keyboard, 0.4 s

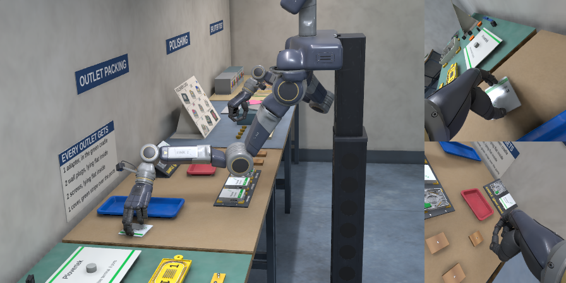R 89 586 2310, 0 100 0, -95 0 -31, 0, tips 17 39 106, 20 51 107, 6 43 69, -10 41 61, -21 40 55. L -284 737 1588, 0 100 0, 33 0 95, 66, tips 14 -7 125, 23 -86 126, 6 -89 125, -10 -40 59, -21 -40 54. Base. Camera 756, -1 28 96, 100 4 0

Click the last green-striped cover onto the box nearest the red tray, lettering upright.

L> r10 x15 ring 0 -1 -2 little 0 -1 -2
